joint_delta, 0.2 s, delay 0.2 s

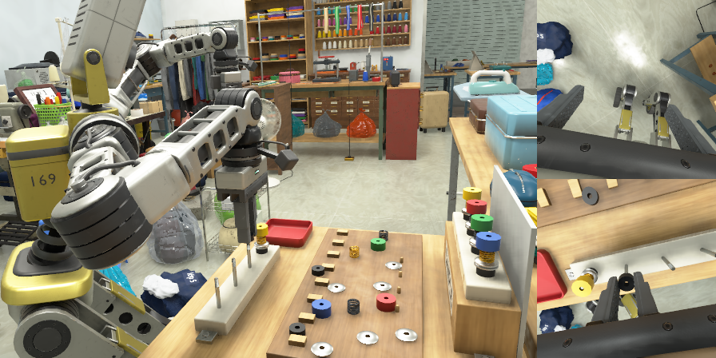R joints 113 98 -91 137 -76 107 -98, 248 -354 88, 0 0 -100, -65 -76 0, 20. L joints 135 44 -110 100 123 -97 52, 404 199 212, 0 0 -100, 0 -100 0, 110. Torso joints 284. Base. Camera 32 -1014 377, 35 89 -27, 92 -38 -6

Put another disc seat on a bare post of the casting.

R510503479502490493499480 L501500500499501499500500 B500500500
